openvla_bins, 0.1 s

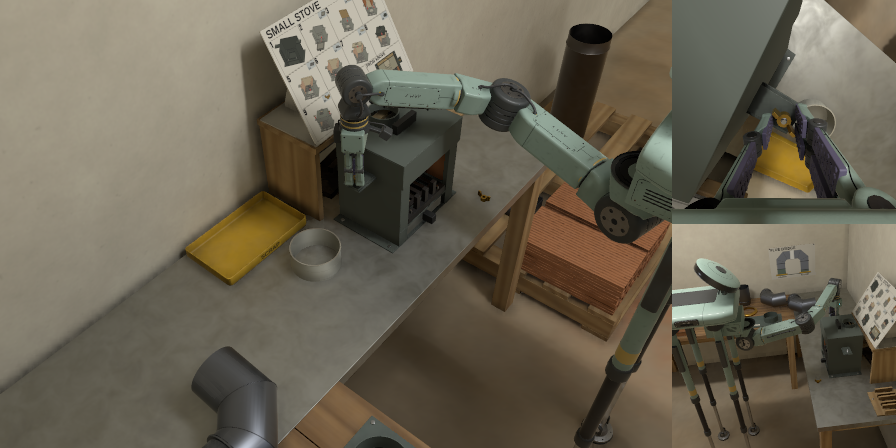R 47 -121 1580, 4 71 70, -15 70 -70, 28. Base. Camera 1266, -4 -71 -71

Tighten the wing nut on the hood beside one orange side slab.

128 128 128 128 128 128 25 128 128 128
